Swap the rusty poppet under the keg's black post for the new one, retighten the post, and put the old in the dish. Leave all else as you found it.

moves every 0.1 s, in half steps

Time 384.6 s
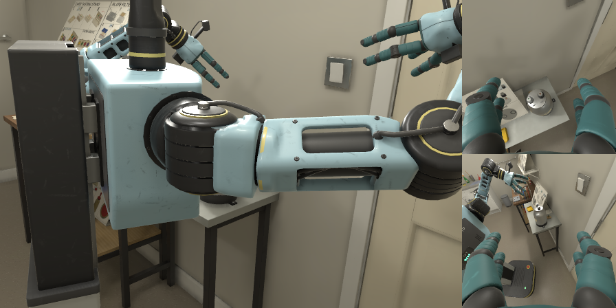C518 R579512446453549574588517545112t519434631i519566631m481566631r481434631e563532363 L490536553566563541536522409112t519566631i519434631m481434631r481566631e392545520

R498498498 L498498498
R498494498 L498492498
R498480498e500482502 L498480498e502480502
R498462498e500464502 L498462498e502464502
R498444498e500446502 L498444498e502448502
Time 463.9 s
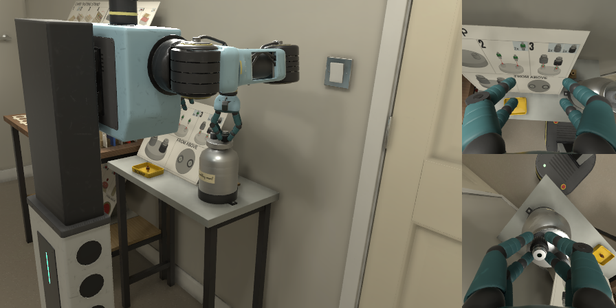C518 R501589568499600500400499508015t519484631i519516631m481515632r481484631e532523498 L458572613537585538572500430070t519543631i519457631m481457631r481543631e362523586

R500504496504348500500
R500504496504348500500
R500504498502350500500t500506500i500494500m500494500r500505500e498502502
R500504496502364500500
R500504498502386500500t500506500i500494500m500494500r500506500
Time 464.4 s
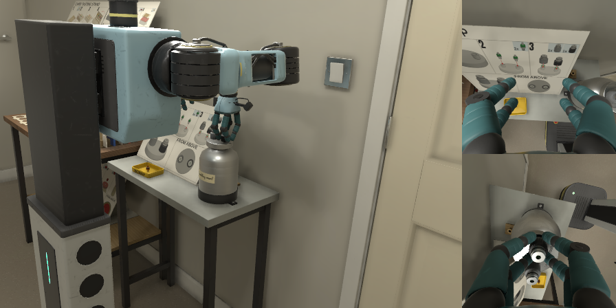C518 R501590568498600500450499414006t519489631i519512631m481511632r481487632e532524498 L458572613537585538572500430070t519543631i519457631m481457631r481543631e362523586

R498502496502424500500t500506500i500494500m500499500r500500499
R500500496502458500500t500506500i500494500
Rt500501499i500498499m500497499r500504499
Rt500505497i500492496m500490496r500512496
Rt500508495i500487493m500484493r500518494
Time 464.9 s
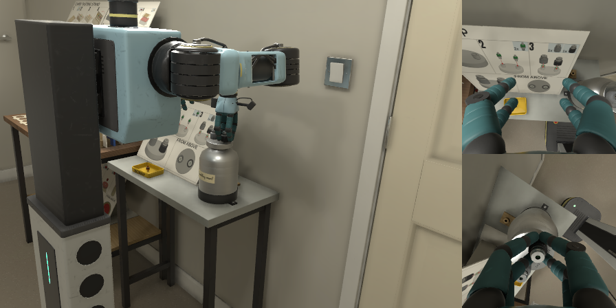C518 R501590568498600500473500404000t519493631i519507631m481508631r481489631e532525498 L458572613537585538572500430070t519543631i519457631m481457631r481543631e362523586

Rr500516493
R500498496500516500500t499510495i500485492m500484492r500517492
R502498496500546500500t499508497i500487494m500487494r500514494
R502498496498582500500e498494502
R502498496498614500500t499509496i500486493m500486493r500515493
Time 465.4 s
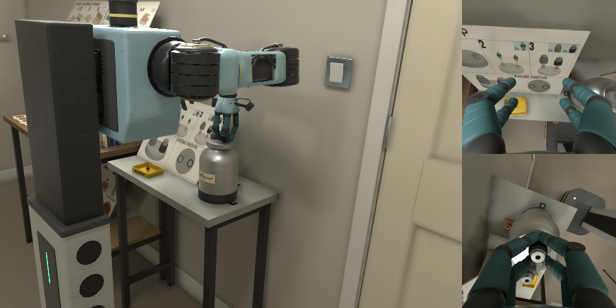C518 R501590568498600500448499414000t519494630i519506630m481505630r481492631e532525498 L458572613537585538572500430070t519543631i519457631m481457631r481543631e362523586

R502498496498636500500t499511494i500483491m500484491r500517491
R502498496498648500500t499512494m500483490r500518490
R502498494498652500500r500517491e500494502
R502498494498654500500m500484491
R502498494498654500500
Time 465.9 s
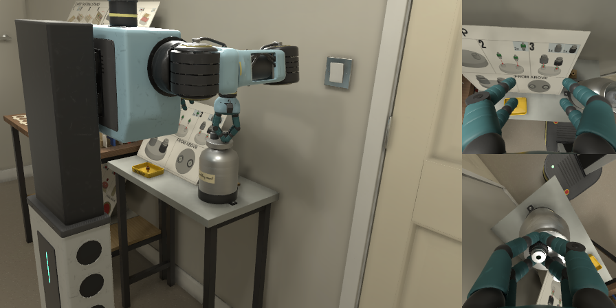C518 R501590568499600500400499498000t519495630i519506630m481504630r481494630e532524498 L458572613537585538572500430070t519543631i519457631m481457631r481543631e362523586

R502498494498654500500
R502498492498654500500e498496504
R500498492498654500500e496490502
R500498492498654500500
R500498492498654502500
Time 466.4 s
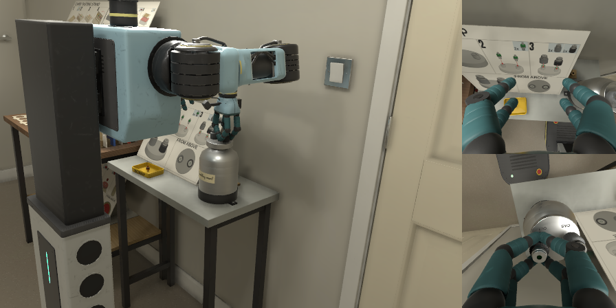C518 R501590568499600500450499586000t519497629i519506630m481504630r481496629e532523498 L458572613537585538572500430070t519543631i519457631m481457631r481543631e362523586

R500496494498654502500
R500496494498654502500e496492504
R500498494498654500500
R500498494498654500500
R500496494498654500500
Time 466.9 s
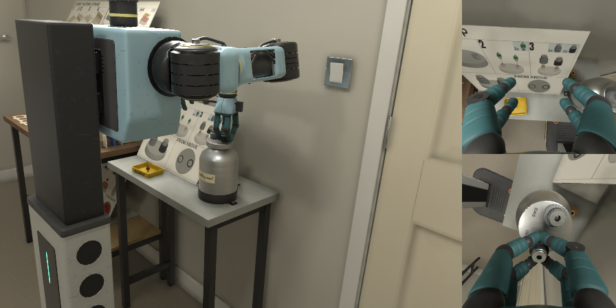C518 R501590568499600500541500591000t519497629i519506630m481504630r481496629e532522498 L458572613537585538572500430070t519543631i519457631m481457631r481543631e362523586

R500496494498654502500e498496502
R500498494498654502500
R500498494498652500500e498492500
R500496494498652500500
R500496494498654500500e496490504
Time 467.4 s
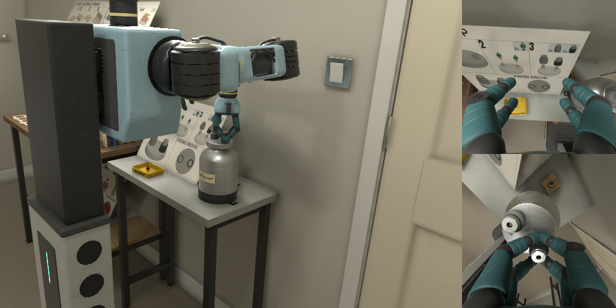C518 R501591568499600500600501499000t520497629i519505630m481503629r481496629e532521498 L458572613537585538572500430070t519543631i519457631m481457631r481543631e362523586

R500496494498646500500t499507496i500485492m500487493r500512493
R500498494498630500500t499499499i500495496m500497497r500503497
R500498494498598500500t499491501i500506500m500508501r500493501
R498496494500560500500t499489502i500511502m500512502r500490502
Rt499490502i500512502m500513502r500489502
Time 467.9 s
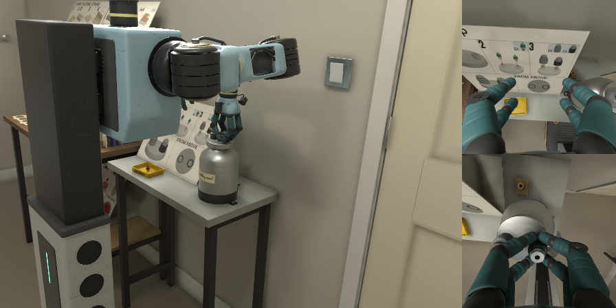C518 R502590568498600500574501433006t519488630i519510630m481510630r481490630e532520498 L458572613537585538572500430070t519543631i519457631m481457631r481543631e362523586

Rt499491502i500512502m500512502r500490502
Rt499494501i500505501m500504501r500493501
R500500498t500498500i500501500r500499500
R502500498500496500500t500502500i500498500m500498500
R502498498500470500500r500502500e496498504
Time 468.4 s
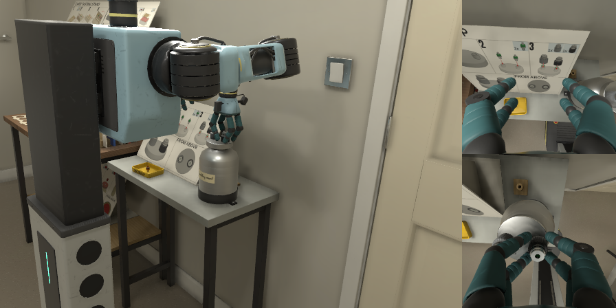C518 R501590568498600500574501432018t518483632i519517631m481516631r481483631e532520498 L458572613537585538572500430070t519543631i519457631m481457631r481543631e362523586

R500496496500438500500r500502500
R500494496502400500500
R498492496502374500500e500504500
R500494498502358500500e500502498
R500494498502352500500
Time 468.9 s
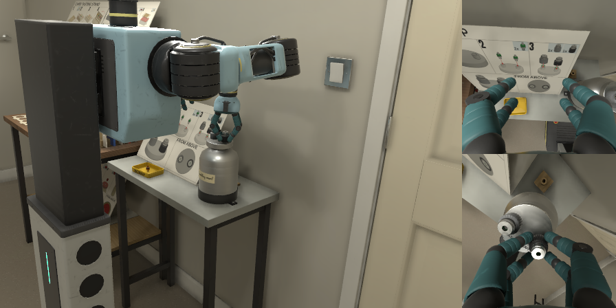C518 R501589568499600500600501500016t518484632i519516631m481516631r481484631e532520498 L458572613537585538572500430070t519543631i519457631m481457631r481543631e362523586

R500494498502350500500
R500494496502348500500e500504500
R500494496502348500500
R500496496502348500500
R500498498502348502500e500504498
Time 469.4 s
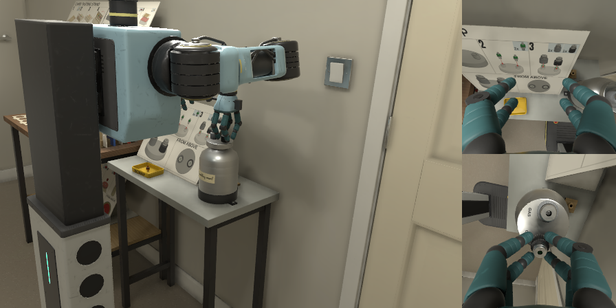C518 R501589568499600500549501587016t518484632i519516631m481516631r481485631e532521498 L458572613537585538572500430070t519543631i519457631m481457631r481543631e362523586

R500498498502348502500
R500498498502348500500
R500498496502348500500
R500500496502348500500e500504498
R500500496502348500500
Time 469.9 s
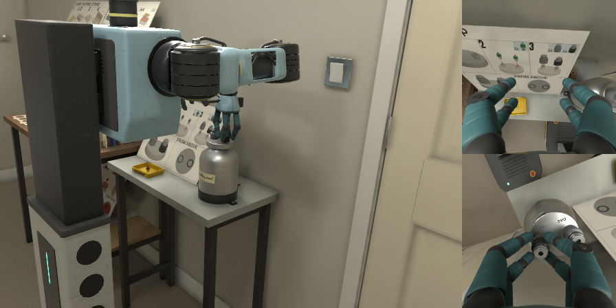C518 R502589568499600500449500586016t518484632i519516631m481516631r481485631e532523498 L458572613537585538572500430070t519543631i519457631m481457631r481543631e362523586

R500500498502348500500
R498500498502348500500
R498500498502348500500e498506504
R498502496502346500500
R500504496502346500500e498502502
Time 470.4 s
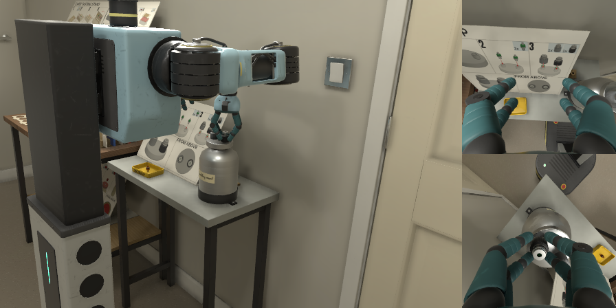C518 R501589568499600500400499497016t518484632i519516631m481516631r481485631e532524498 L458572613537585538572500430070t519543631i519457631m481457631r481543631e362523586

R500504496502348500500
R500504498504348500500
R500504498504350500500t500506500i500494500m500494500r500505500e498502504
R500504496502364500500
R500504496502386500500t500507500i500494500m500494500r500505500
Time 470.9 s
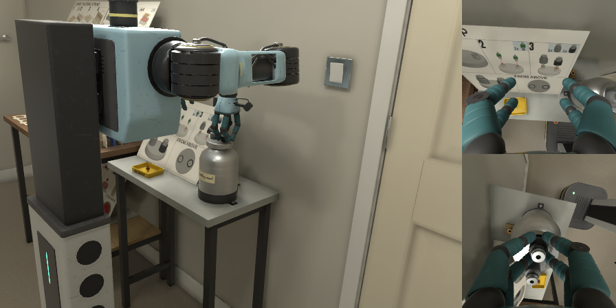C518 R501590568499600500450499414006t518489632i519511631m481511631r481487632e532524498 L458572613537585538572500430070t519543631i519457631m481457631r481543631e362523586

R500502496502424500500t500507500i500494500m500494500r500500499
R500500496502458500500t500506500i500494500m500500499
Rt500503498i500496498m500497498r500505498
Rt500507496i500490495m500490496r500513496
Rt500511494i500484491m500483492r500520492
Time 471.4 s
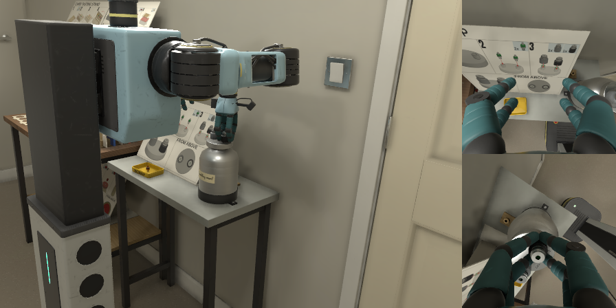C518 R501590568498600500473500404000t519494631i519507631m481507630r481489631e532525498 L458572613537585538572500430070t519543631i519457631m481457631r481543631e362523586

Rt500511494i500484491m500483492
R500498496500516500500t499512494i500482491m500482491r500519491
R500498496500546500500r500518491
R502498496498582500500
R502498496498614500500i500483490e498494502
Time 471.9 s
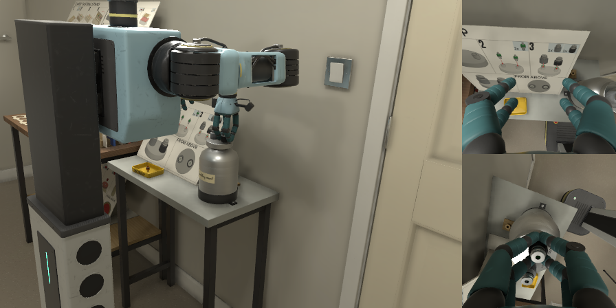C518 R501590568498600500448499414000t519495630i519506631m481505630r481492630e532525498 L458572613537585538572500430070t519543631i519457631m481457631r481543631e362523586

R502498496498636500500
R502498496498648500500
R502498494498652500500
R502498494498654500500e498494504
R502498494498654500500
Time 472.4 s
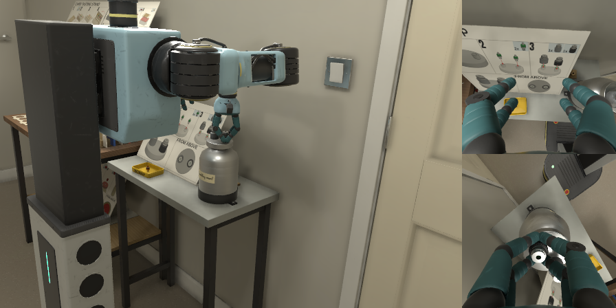C518 R501591568499600500400499498000t519495630i519506630m481505630r481493630e532525498 L458572613537585538572500430070t519543631i519457631m481457631r481543631e362523586

R502498494498654500500
R502498494498654500500
R502498492498654500500e500496502
R502498492498652502500e498496504
R500498492498652502500e498492500
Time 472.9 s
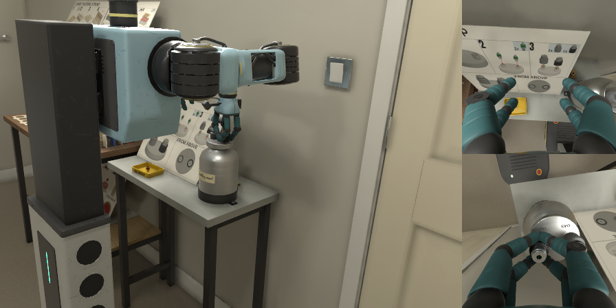C518 R501591568499600500449499586000t519495630i519507630m481505630r481493630e532524498 L458572613537585538572500430070t519543631i519457631m481457631r481543631e362523586

R500498492498654502500e498494502
R500498492498654500500e498496502
R500498494498654500500e496496504
R500498494498654500500
R500498494498654502500
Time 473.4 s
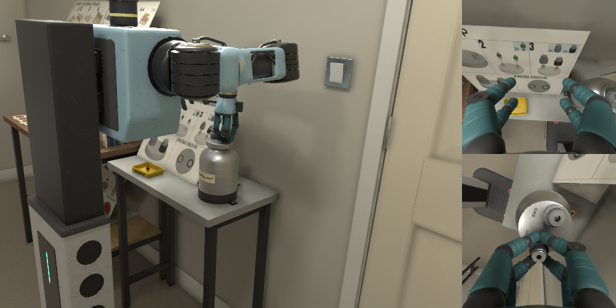C518 R501591568499600500550500586000t519495630i519507630m481505630r481493630e532523498 L458572613537585538572500430070t519543631i519457631m481457631r481543631e362523586

R500498494498654502500e498494500
R500498494498654500500
R500498492498654500500
R500498492498652500500
R500498492498652500500e498494502
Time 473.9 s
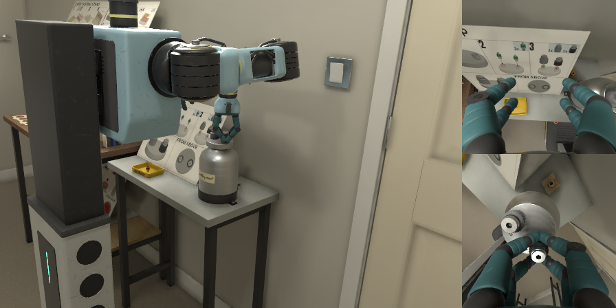C518 R501591568499600500600501499000t519495630i519507630m481505630r481493630e532522498 L458572613537585538572500430070t519543631i519457631m481457631r481543631e362524586

R500498494498644500500t499509495i500484492m500486492r500514493e496492504
R500498494498630500500t499501498i500494497m500495497r500505497
R498498494500598500500t499493500i500505500m500508501r500493501
R498498494500560500500t499490501i500509501m500512502r500490502
Rt499490501i500510501m500513502r500490502
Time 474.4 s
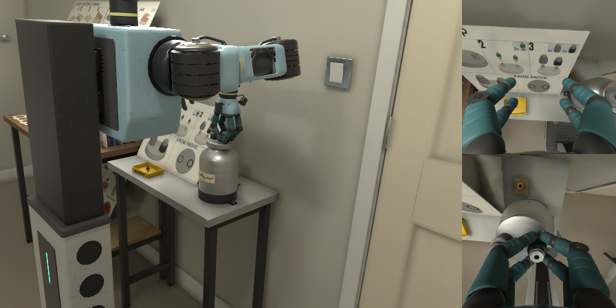C518 R502591567499600500574501433007t519488630i519511631m481511630r481490630e532521498 L459572613537585538572500430070t519543631i519457631m481457631r481543631e362523586

Rt499491501i500509501r500490502
Rt499494501i500503500m500503500r500492501
Rt499498501r500498500
R502498498500496500500t500502500i500499500r500501500
R502496498500470500500m500499500
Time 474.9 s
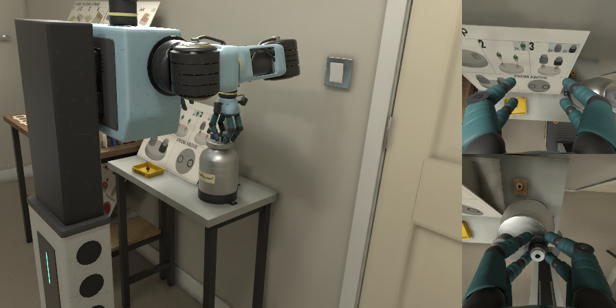C518 R501591568499600500574501432018t518482631i519516631m481516631r481483631e532521498 L458572613537585538572500430070t519543631i519457631m481457631r481543631e362523586

R500496498500438500500r500502500
R500494496502400500500e498502504
R500494496502374500500t500501500
R500492496504358500500
R500492496502352500500e500500498
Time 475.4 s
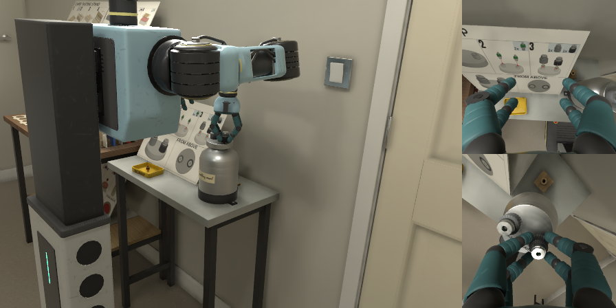C518 R501590568499600500600501490015t518484631i519516631m481516631r481484631e532521498 L458572613537585538572500430070t519543631i519457631m481457631r481543631e362523586

R500494498502350500500e498502502
R500494498502348500500
R500494498502348500500
R500496496502348500500e500506500
R500498496502348500500
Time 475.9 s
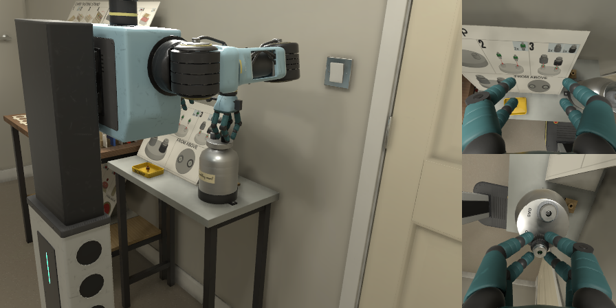C518 R501589568499600500549501587015t518484631i519516631m481516631r481484631e532522498 L458572613537585538572500430070t519543631i519457631m481457631r481543631e362523586

R500500496502348500500
R500500498502348500500e498504502 Le502502502
R500498498502348500500
R500498498502348500500
R498498498502348500500e500504502
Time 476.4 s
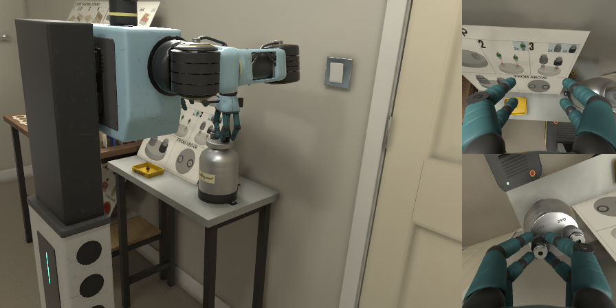C518 R502589568499600500458499591015t518484631i519516631m481516631r481484631e532523498 L458572613537585538572500430070t519543631i519457631m481457631r481543631e362523586

R500498496502348500500
R500498496502348500500
R500500496502348500500e498502504
R500502496502348500500
R500504498502348500500
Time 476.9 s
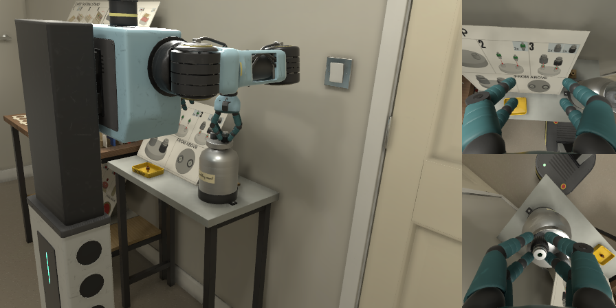C518 R501589568498600500400498497015t518484631i519516631m481516631r481484631e533524498 L458572613537585538572500430070t519543631i519457631m481457631r481543631e362523586

R498504498502348500500e498502500
R498504496502348500500
R500504496504350500500t500505500i500495500m500495500r500505500
R500504496504364500500
R500504496502384500500t500505500i500495500m500495500r500505500
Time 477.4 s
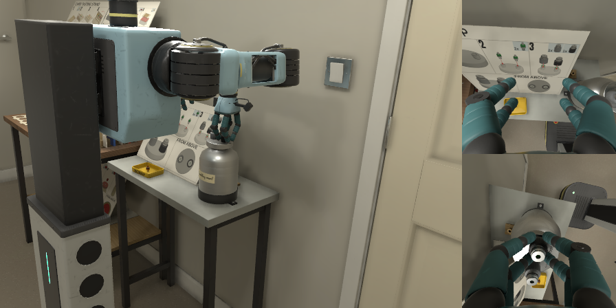C518 R501590568498600500449499414007t518489631i519512631m481512631r481486632e533525498 L458572613537585538572500430070t519543631i519457631m481457631r481543631e362523586

R500502496502422500500t500505500i500495500m500495500r500500499
Rt500505500i500495500m500499500r500500499
Rt500499500i500495500m500501500
Ri500495500
Rt500505498i500494497m500492497r500508497
